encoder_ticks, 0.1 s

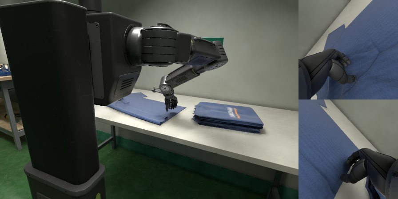R joints 87 30 -121 98 38 -56 99, 558 -114 52, 0 0 -100, 100 -7 0, 35, tips 13 16 105, 17 63 105, 3 63 105, -10 64 102, -24 65 92. L joints 59 33 -63 41 73 -49 -12, 661 333 21, -14 3 -99, -96 24 14, 35, tips 12 -15 105, 18 -62 106, 3 -63 105, -10 -64 102, -23 -66 92. Torso joints 753. Base. Camera -378 -370 408, 88 37 -30, 39 -92 1
3039,2393,677,3160,2479,1407,3173,35,13,16,105,17,63,105,3,63,105,-10,64,102,-24,65,92,2724,2428,1337,2517,2876,1493,1908,35,12,-15,105,18,-62,106,3,-63,105,-10,-64,102,-23,-66,92,753,0,0,2048

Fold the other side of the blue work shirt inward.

3040,2393,677,3161,2479,1406,3173,35,13,16,105,17,63,105,3,63,105,-10,64,102,-23,65,92,2733,2406,1346,2483,2877,1518,1893,36,13,-15,105,18,-64,105,3,-64,105,-10,-64,102,-23,-66,92,753,0,0,2048
